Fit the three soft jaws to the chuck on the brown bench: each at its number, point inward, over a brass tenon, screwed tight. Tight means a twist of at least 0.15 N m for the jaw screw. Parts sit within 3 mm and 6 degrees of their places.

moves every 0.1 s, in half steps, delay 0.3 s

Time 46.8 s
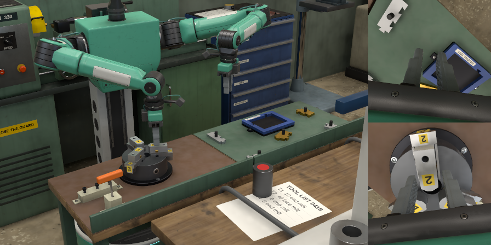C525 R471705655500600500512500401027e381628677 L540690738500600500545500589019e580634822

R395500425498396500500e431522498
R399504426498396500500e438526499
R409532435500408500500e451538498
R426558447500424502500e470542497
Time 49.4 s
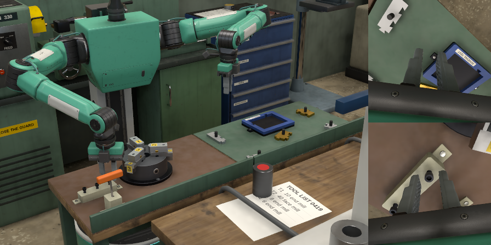C525 R433725626500600500600500494026e355646675 L540690738500600500545500589019e580634822

R500498502500500500483
hold
hold
R500498502500500500496
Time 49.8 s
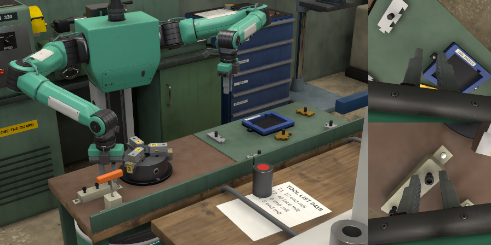C525 R432726626500600500600500494025e356646675 L540690738500600500545500589019e580634822

hold
hold
R497482503
R497462503500498500500
R503432505500494500500
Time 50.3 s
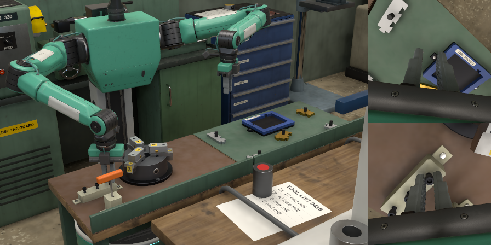C525 R433726626500600500600500494012e356646675 L540690738500600500545500589019e580634822

R512408511500486500500e507460504
R531394526500464500500e517452504
R548396540500442500500e530454503
R565416553500424500500
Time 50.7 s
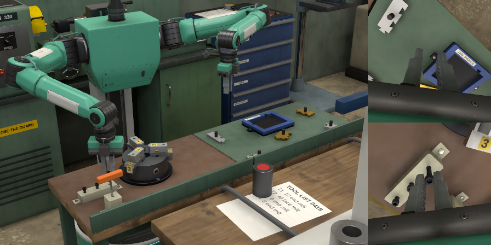C525 R433716626500600500600500497012e355643675 L540690738500600500545500589019e580634822

R571438554500418500500
R560470548500430500500
R541494533500450500500
R520506519500472500500
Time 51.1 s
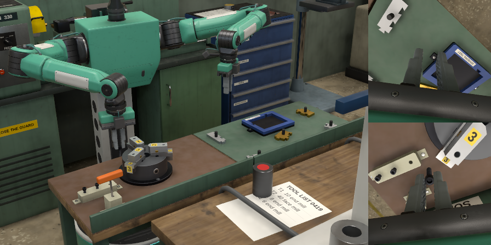C525 R446696636500600500588500548012e361633676 L540690738500600500545500589019e580634822

R506506508
R498504501
hold
hold
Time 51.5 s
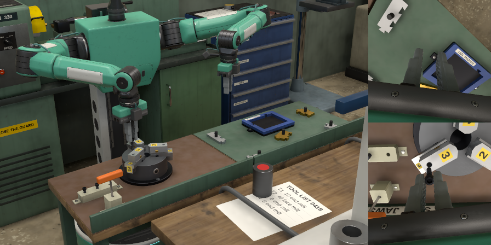C525 R453696641500600500574500568012e365633676 L540690738500600500545500589019e580634822

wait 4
R496498501
hold
hold
hold
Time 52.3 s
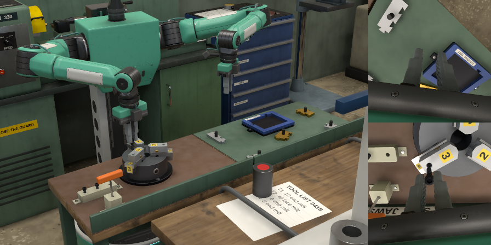C525 R452696640500600500574500567012e365633676 L540690738500600500545500589019e580634822

R501510502
R501520502
R500522502
R498518501
R498518501
